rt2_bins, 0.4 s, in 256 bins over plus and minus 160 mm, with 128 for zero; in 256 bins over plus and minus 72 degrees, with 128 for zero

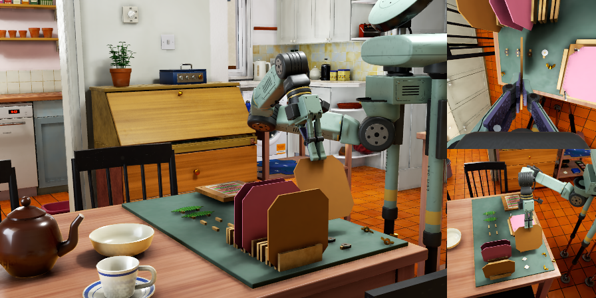R 523 301 955, -15 38 -91, 36 -84 -41, 3. Base. Camera 946 1600 1199, -14 -98 -16, -99 15 -2

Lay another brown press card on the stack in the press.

0 155 50 113 158 140 130 255 128 128 128
